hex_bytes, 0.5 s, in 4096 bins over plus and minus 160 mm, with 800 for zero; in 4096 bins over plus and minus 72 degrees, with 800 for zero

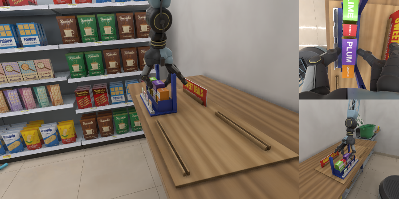R 25 210 749, -4 95 31, 98 -3 21, 48, tips 0 -37 176, 30 117 163, 0 34 178, -30 117 163. Camera 1126, -3 36 93, 100 7 0

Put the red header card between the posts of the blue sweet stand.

9D58D84306A07878C2AEF8008008008008317D78008008008008247E4
